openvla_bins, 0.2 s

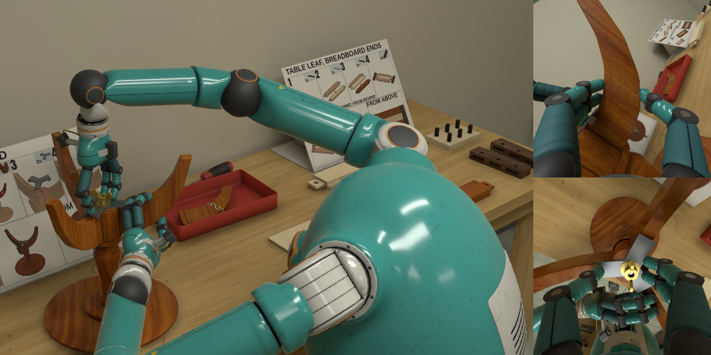R -328 45 1738, -2 88 47, 36 -43 83, 53, tips 0 -34 145, 12 37 147, -12 36 147. L -227 68 1769, 9 -62 78, 53 69 49, 46, tips 0 30 145, 12 -31 146, -12 -34 147. Base. Camera 1122, 1 -89 -46

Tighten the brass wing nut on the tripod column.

128 126 127 128 128 128 77 128 113 131 128 139 130 128 140 130 128 131 130 128 128 128 63 128 128 128 128 128 128 128 128 128 128 128 128
